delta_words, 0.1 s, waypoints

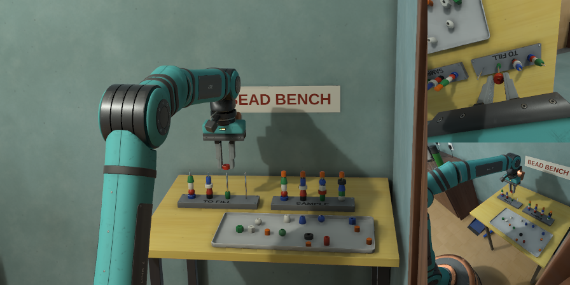R 0 638 1801, 0 100 0, -98 0 19, 21. Camera 757, -2 30 95, 100 5 0

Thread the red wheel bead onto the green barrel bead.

R left 1 down 10 away 2 tipaway 0 close 4
